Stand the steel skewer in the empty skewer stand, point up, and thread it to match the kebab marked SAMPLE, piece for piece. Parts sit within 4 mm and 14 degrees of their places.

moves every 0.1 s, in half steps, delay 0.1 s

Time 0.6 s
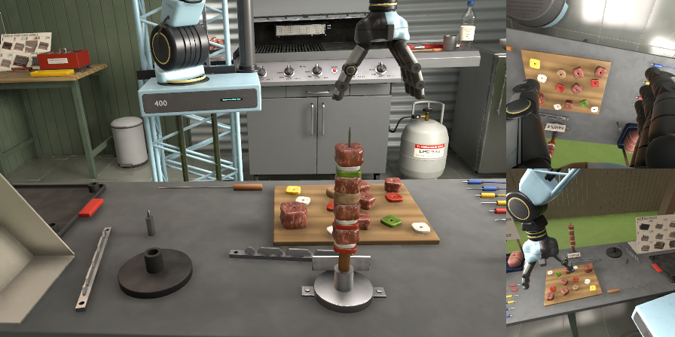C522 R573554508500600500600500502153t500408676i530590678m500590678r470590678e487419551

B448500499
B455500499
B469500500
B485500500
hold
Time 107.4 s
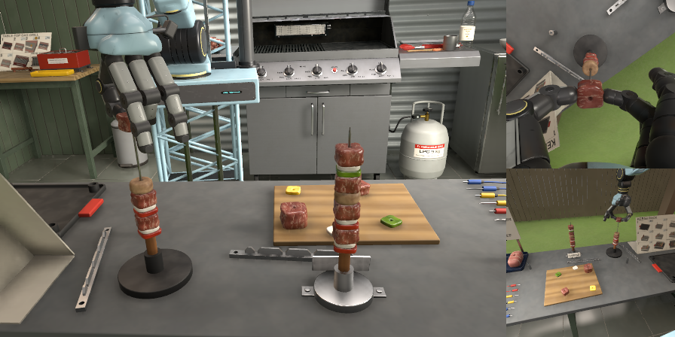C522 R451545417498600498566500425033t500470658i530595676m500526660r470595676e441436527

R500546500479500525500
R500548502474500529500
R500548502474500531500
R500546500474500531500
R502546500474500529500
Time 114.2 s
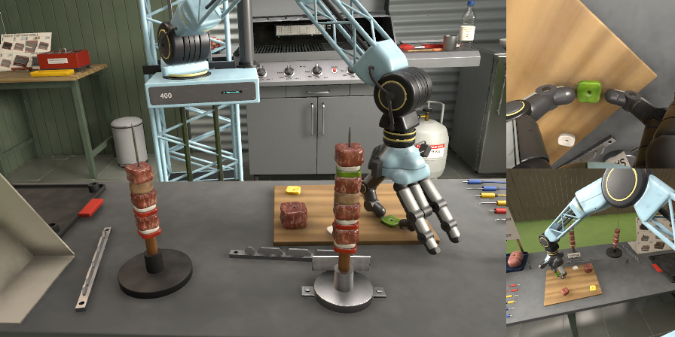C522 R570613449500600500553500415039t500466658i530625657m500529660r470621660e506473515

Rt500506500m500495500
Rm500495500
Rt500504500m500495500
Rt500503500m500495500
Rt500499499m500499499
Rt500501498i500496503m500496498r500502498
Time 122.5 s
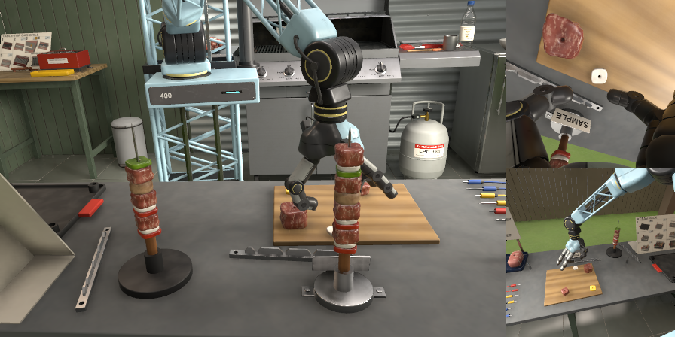C522 R536598442500600500594500534048t500463658i530625657m500534660r470625657e471460509

hold
hold
R500500500
R502516500500502498500
R504544502500504498500
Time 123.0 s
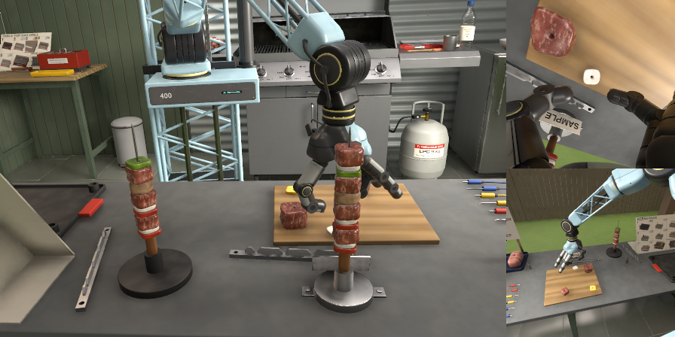C522 R539599442500600500593500537048t500463658i530625657m500534660r470625657e472461508

R504560502500504500500
R502556500
R500540500
R498526500
R500516500
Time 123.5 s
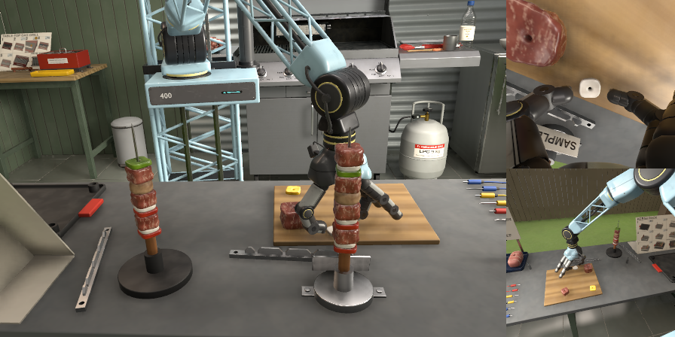C522 R539611442500600501593500536048t500463658i530625657m500534660r470625657e475467505

R500506500
hold
hold
hold
Rt500501500m500498500
Rt500505500m500495500
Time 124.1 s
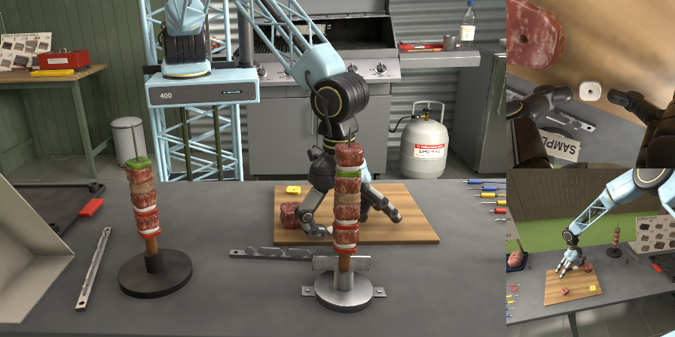C522 R539613442500600500593500536048t500463658i530625657m500534660r470625657e475469504

Rm500495500
Rm500495500
Rt500504500m500495500
Rt500505500m500495500
Rt500505500m500495500
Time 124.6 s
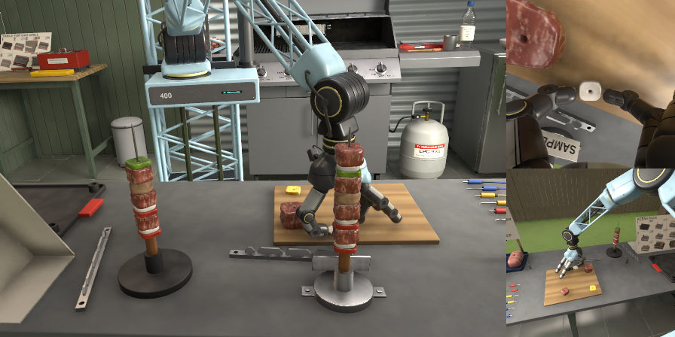C522 R539613442500600500593500536035t500469658i530625657m500527660r470625657e475468504

Rm500495500
Rt500503500m500495500
Rt500503500m500495500
Rt500499499m500499499
Rt500501498i500497502m500496498r500497503
Rt500503498i500493506m500494497r500493506
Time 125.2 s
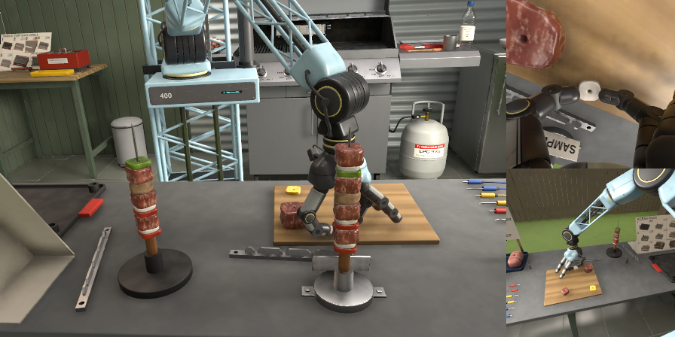C522 R539613442500600500593500536026t500472659i530625657m500521661r470625657e475468504

R500490500i500493506r500493506
R498478500t500505498i500492506m500493497r500492506
R492462500i500492506r500492506
R482448499500504500500i500492506r500492506
R466432494500514500500i500492505r500492505
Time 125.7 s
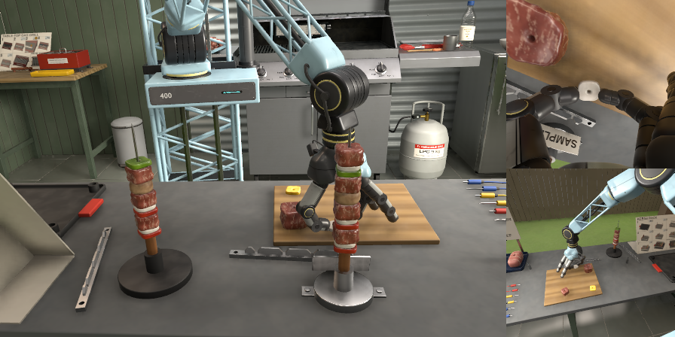C522 R539609442500600500593500536026t500472658i530614665m500521660r470615665e474466505

R448420491500524500500i500492505r500492505
R429410488500534500500i500492505r500492505
R413404485502540500500i500492505r500492505
R403402482502542500500i500494503r500493504
R399406478502542500500
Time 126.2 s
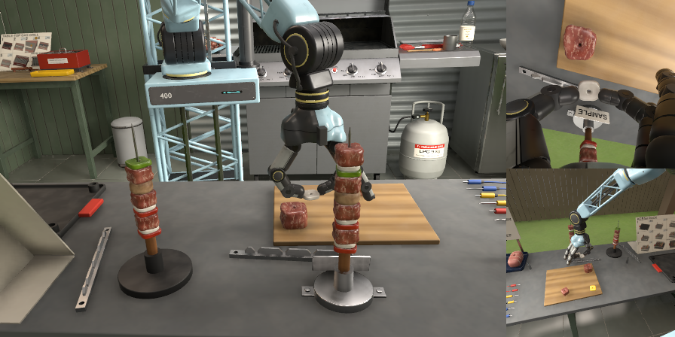C522 R524588440500600499599500513026t500472658i530602673m500521660r470602673e464451514

R397408478502542502500
R395412478502542502500i500497501r500498500
R393416476502542500500
R391418474502542500500i500497501r500498501
R390420470502540500500
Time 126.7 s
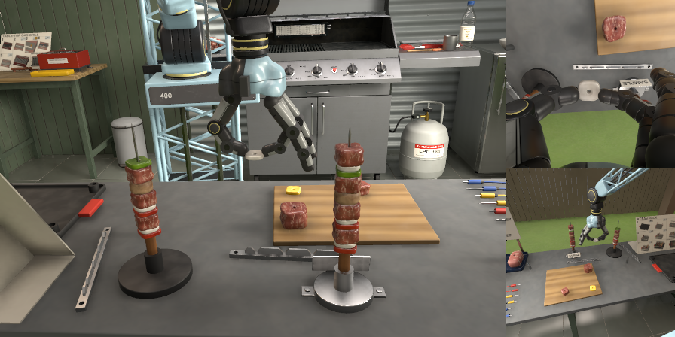C522 R498564434500600500597499475026t500472658i530596676m500521660r470597675e452438525

R390424468502540502500
R388430465502542502500
R388436463500542502500
R396448462500538500500
R408462463500532500500
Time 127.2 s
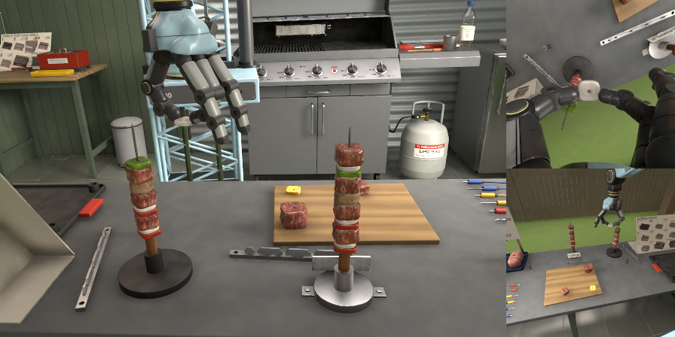C522 R469545425500600500581500441026t500472658i530595676m500521660r470596676e443433531

R426480462502526500500
R446490467500518502500
R469498480500510502500
hold
hold
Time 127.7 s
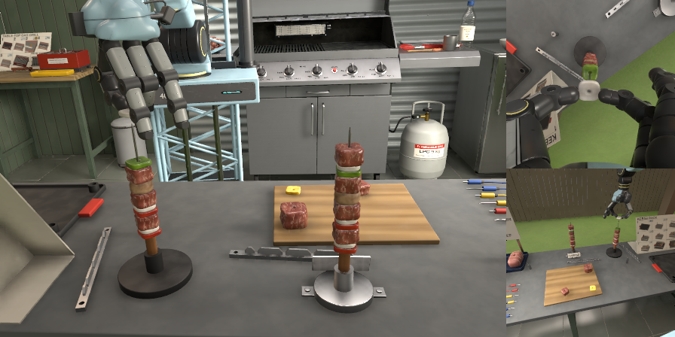C522 R451539417500600501566500425026t500472658i530595676m500521660r470596676e439436527

hold
hold
R502504498
R504510496
R502518496e492506492
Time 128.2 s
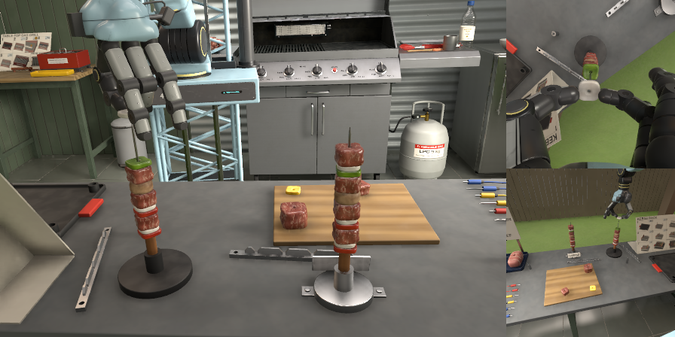C522 R451540417500600500567500425026t500472658i530595676m500521660r470596676e439437527

R500524498
R498534500
R500544500
R500552500
R498554500
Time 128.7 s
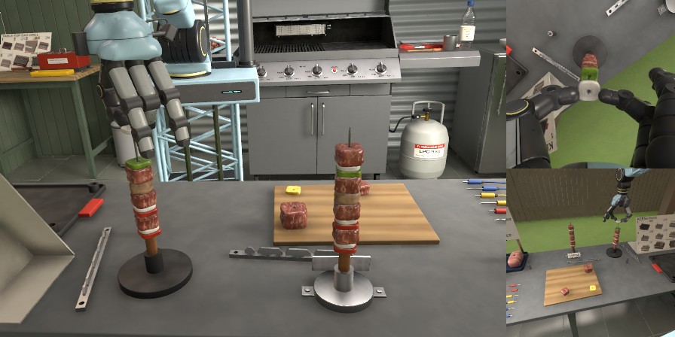C522 R452547416500600500567501425026t500472658i530595676m500521660r470596676e438438524

R500546500
R500536500
R500520500
hold
hold
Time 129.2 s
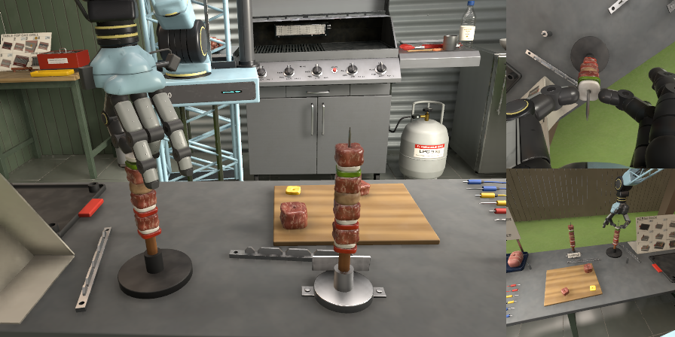C522 R451558416500600501567501425026t500472658i530595676m500521660r470596676e438441521

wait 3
Rt500504499m500494498r500499500
Rt500502499m500498499
Rt500499500m500501500r500501500
Rr500501500
Rt500498500m500501500
Rt500497500i500511494m500505500r500510494
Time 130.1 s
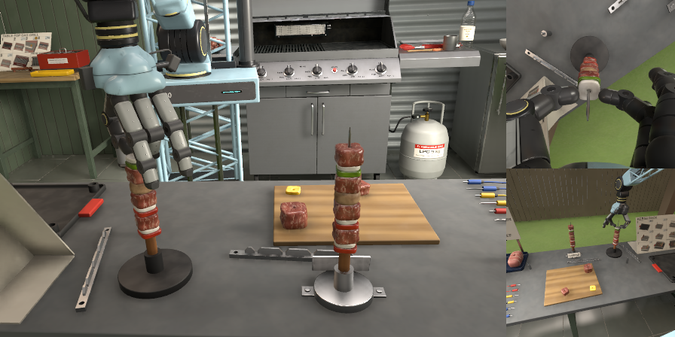C522 R451558416500600500567500425027t500472658i530595676m500521660r470596676e438441521

Rt500494500i500517491m500508500r500516491
Rt500492501i500517490m500511500r500516490
Rt500492503i500515490m500510501r500516489
Rt500495501i500513490r500513490
R500500502t500498500i500510492m500503501r500510492
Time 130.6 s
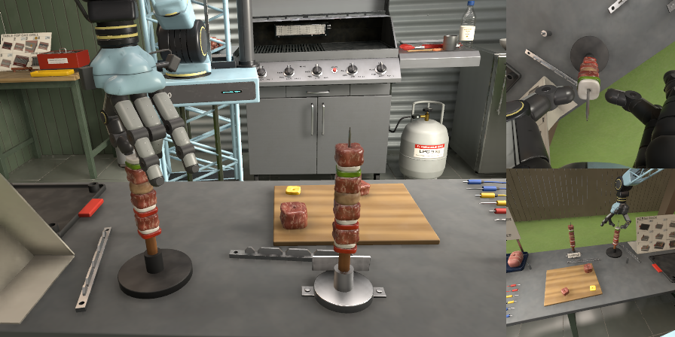C522 R451558416500600500567500425045t500464659i530613666m500532660r470614665e438441521

R513500513500502500500i500506495
R533500526500504500500i500503497
R554506539500506500500i500502499
R569514548500506500500r500501499
R583522557500508500500
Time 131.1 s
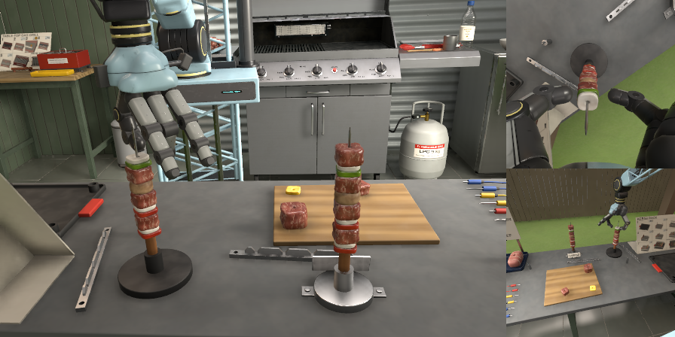C522 R457558421500600500565500424050t500462659i530624657m500535661r470624658e440438524

R594528564500508500500
R602532566500510500500
R606536568502510500500
R606536568502510500500
R604538566500510498500
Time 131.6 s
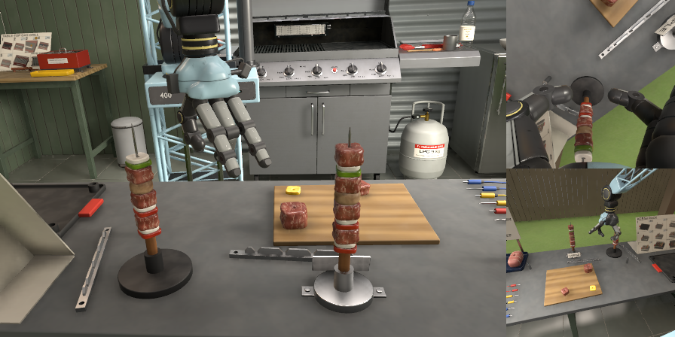C522 R482566437499600500558500419050t500462659i530625657m500535661r470624657e452433530

R604540566500510498500
R604540566500510500500
R604542566500510500500
R604542566500510500500
R604542566500510498500
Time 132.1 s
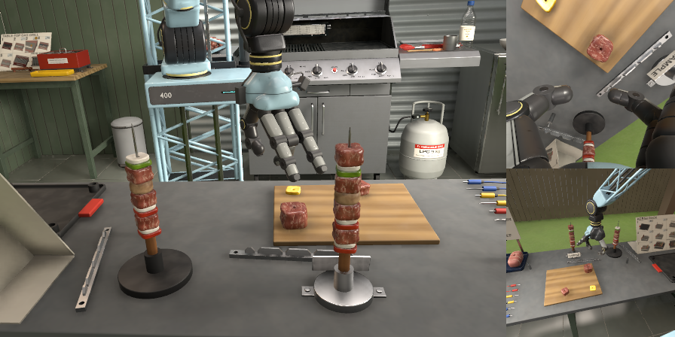C522 R509576454499600500550500413050t500462659i530624657m500535661r470624657e466433533

R606542564500508498500
R604542564500508500500
R602542564500510500500
R602542564500510498500
R601542562500510498500
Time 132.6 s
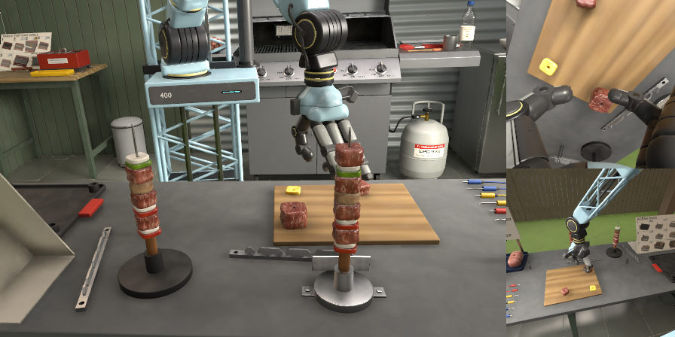C522 R536587471499600500542500409050t500462659i530624657m500535661r470624657e484437535

R593540555500508500500
R581536549500508500500
R564528540500506498500
R550520531500504498500
R531512520
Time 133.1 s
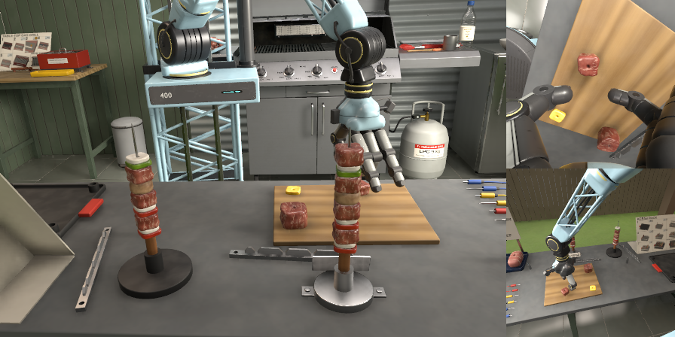C522 R559597485499600500535500406050t500462659i530624657m500535661r470624657e500443538

hold
hold
hold
R500526498
R500550498
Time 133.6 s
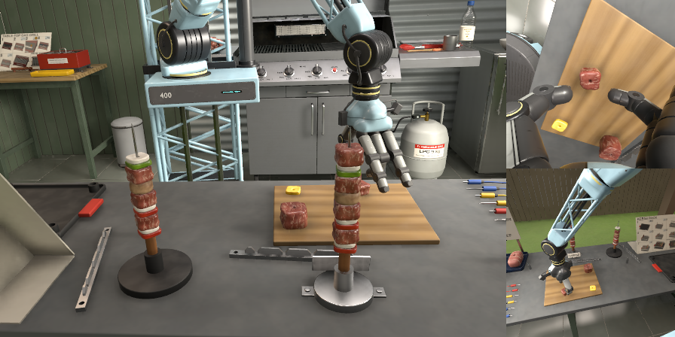C522 R563599487500600500534500406050t500462659i530624657m500535661r470624657e502444538

R498558498
R500548500
R498532500
R500522500
hold
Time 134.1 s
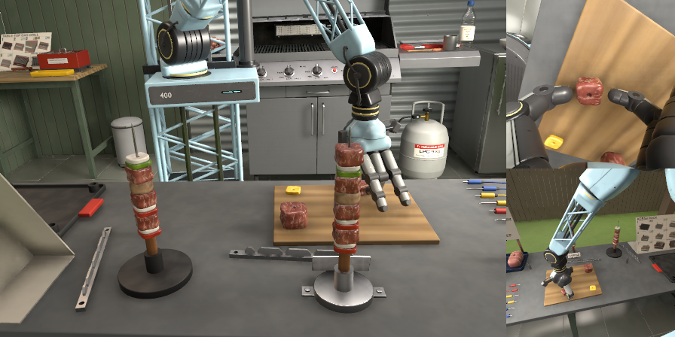C522 R563611487500600500535500406050t500462659i530624657m500535661r470624657e507451534

R498502502
R498500500
hold
Rt500502499m500498499
Rt500505499m500495499
Rt500505499
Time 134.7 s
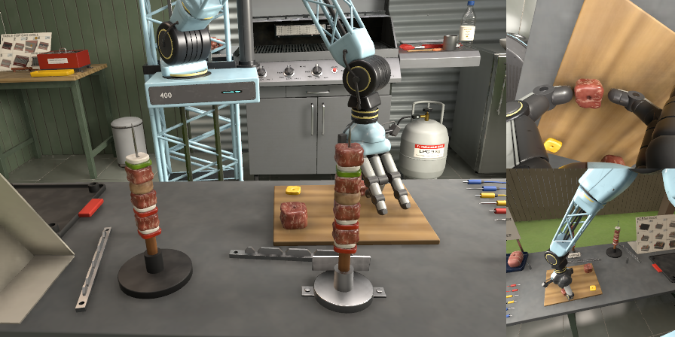C522 R563612487500600500534500406050t500462659i530624657m500535661r470624657e507452534

Rm500496499
Rm500495499
Rt500504500m500495500
Rt500506500m500495500
Rt500502500m500495500
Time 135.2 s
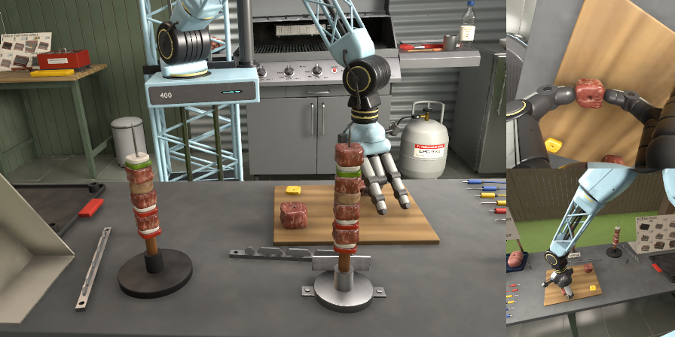C522 R563612487500600500534500406037t500468658i530624657m500528660r470624657e507452534

Rt500501499m500498499r500499501
Rt500502498i500496503m500495497r500493506
R500498500t500503498i500491507m500495497
R500490500t500504499i500490508m500494498r500492506
R498478500t500504499i500493505r500492506
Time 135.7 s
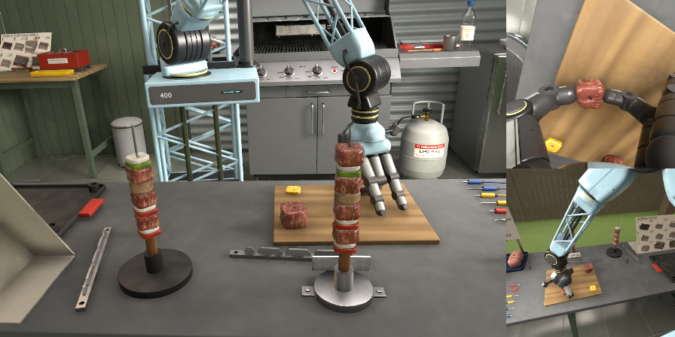C522 R563611487500600500534500406033t500469658i530612667m500526659r470617663e507451534

R492466496i500497502r500492506
R483454489m500494498r500492505
R465442478500498500500i500501499r500492505
R450434469500494500500r500492505
R432428458500492500500r500492505
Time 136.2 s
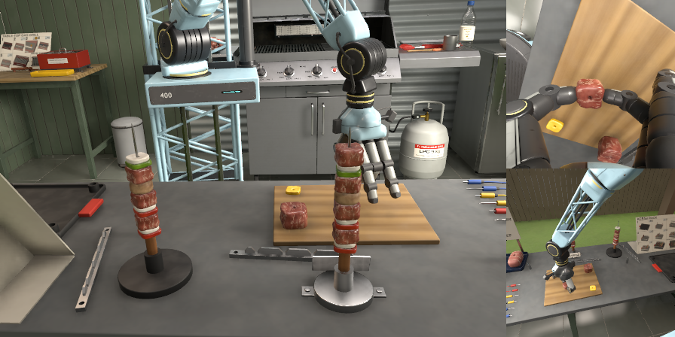C522 R558601484500600500535500406033t500470658i530604673m500526660r470606670e502446536

R421426449500492500500r500492504
R411428443502492500500
R407428441502490500500
R405430440500490502500r500497501
R405432440500490502500
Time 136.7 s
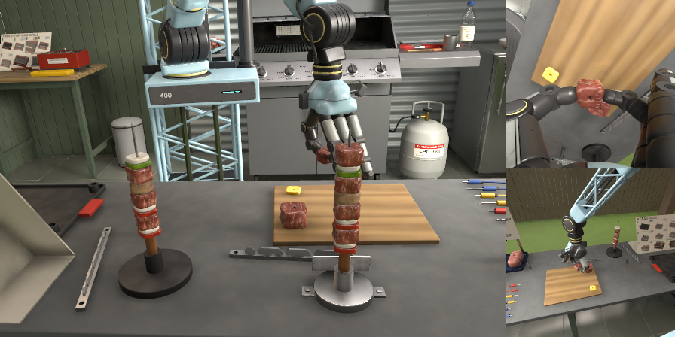C522 R536582470501600500543500410033t500470658i530603674m500526660r470597675e483435537

R405436440500490502500
R403438438502492500500
R403436438500492500500
R401438438500490500500
R401440440500490502500
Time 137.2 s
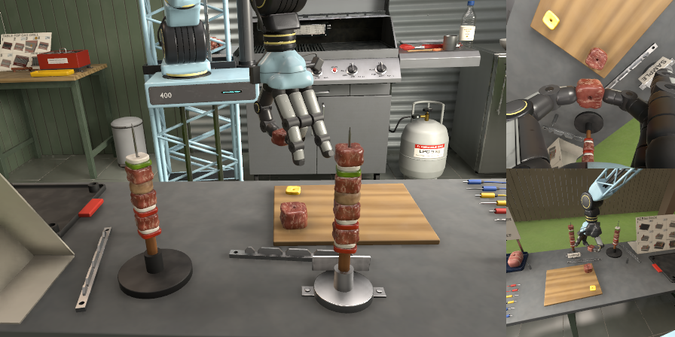C522 R511565454500600500551500414033t500470658i530603674m500526660r470595676e467429538

R399442438500492502500
R399444438500492500500
R399446438500490500500
R398448436500490502500
R398448436500492502500
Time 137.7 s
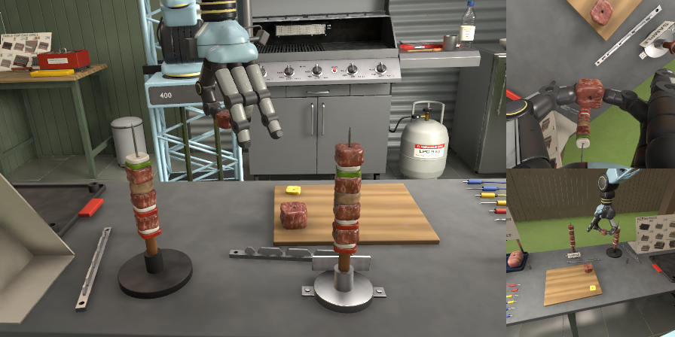C522 R485550438501600500558500419033t500470658i530603674m500526660r470595676e454428537

R397452438500492500500
R399458438500490500500
R407466443500492500500
R419476449500494502500
R434486460500494502500
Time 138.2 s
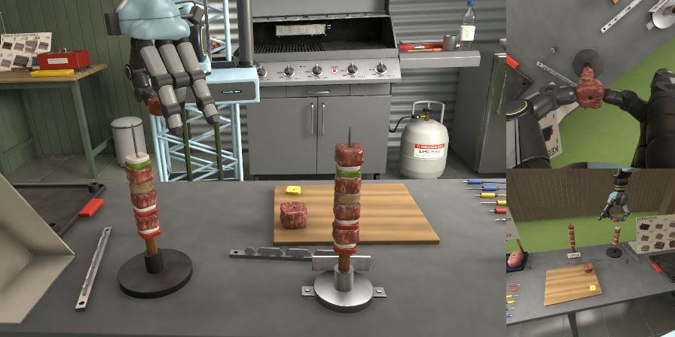C522 R458539421500600500565500424033t500470658i530603674m500526660r470595676e442433530

R450496471
R473500482
hold
R502498500
hold
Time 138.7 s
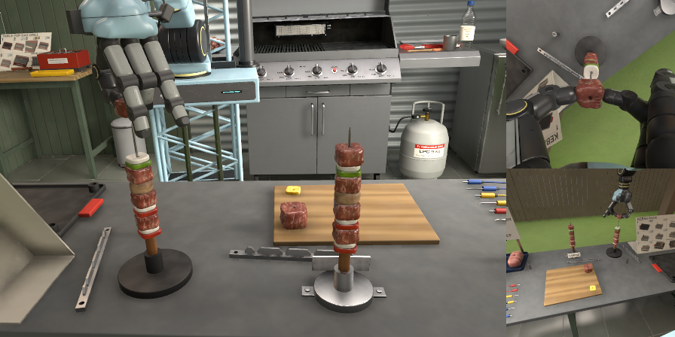C522 R451538417500600501566501425033t500470658i530603674m500526660r470595676e440436527

R500500500
R500506500
R502512500
R502520500
R502524500
R500532500
